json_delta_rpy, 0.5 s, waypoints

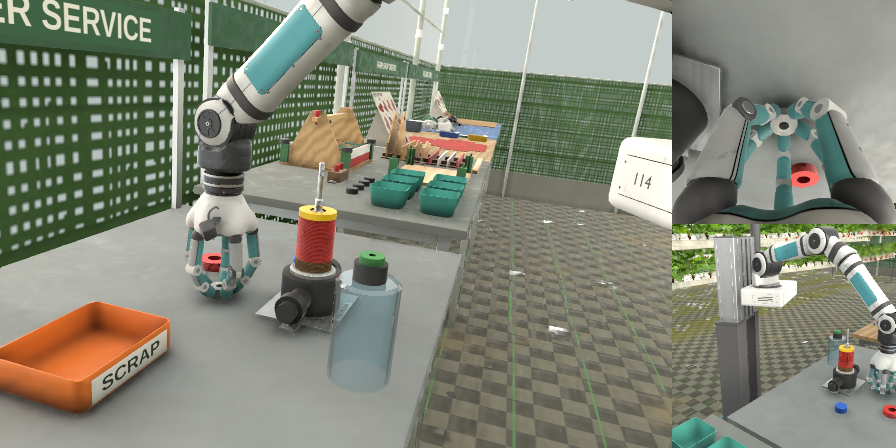R 611 -349 19, 0 0 -100, 50 -87 0, 26, tips 0 -20 146, 19 -7 146, 12 17 146, -13 18 146, -20 -6 146. Base. Camera 545 454 353, -13 -96 -27, -99 11 9

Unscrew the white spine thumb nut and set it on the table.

{"arm": {"position": {"x": -1.1, "y": 0.4, "z": -1.9}, "rotation": {"roll": 0.1, "pitch": -0.1, "yaw": 1.9}, "grip": 0.18, "thumb": {"thumb_x": 0.0, "thumb_y": -1.1, "thumb_z": 0.0}, "index": {"index_x": 1.4, "index_y": -0.1, "index_z": 0.2}, "middle": {"middle_x": 0.1, "middle_y": 1.1, "middle_z": 0.0}, "ring": {"ring_x": -1.1, "ring_y": 0.5, "ring_z": 0.2}, "little": {"little_x": -1.0, "little_y": 0.0, "little_z": 0.0}}, "base": {"forward": -0.1, "left": 0.0, "turn_left": 0.0}}
